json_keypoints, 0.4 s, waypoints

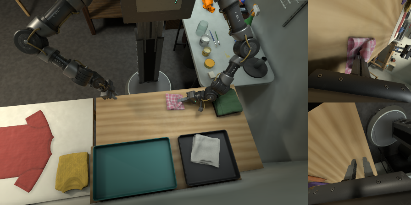R 364 -294 880, 6 34 -94, -98 18 0, 20. L 436 128 823, -14 -77 -62, -11 -61 79, 2. Base. Camera 827 -165 1831, -37 11 -92, 16 99 5
{"right": {"points": [356.9, -334.1, 992.8, 384.1, -297.3, 880.1, 344.7, -290.1, 880.0]}, "left": {"points": [453.2, 221.3, 896.9, 434.7, 121.5, 831.8, 437.2, 135.1, 814.1]}, "base": [0.0, 0.0, 0.000]}

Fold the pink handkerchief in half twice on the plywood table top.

{"right": {"points": [356.9, -334.3, 992.7, 384.1, -297.5, 880.0, 344.7, -290.3, 880.0]}, "left": {"points": [453.6, 221.5, 899.5, 434.4, 117.7, 839.6, 438.4, 139.2, 811.7]}, "base": [0.1, 0.0, 0.000]}
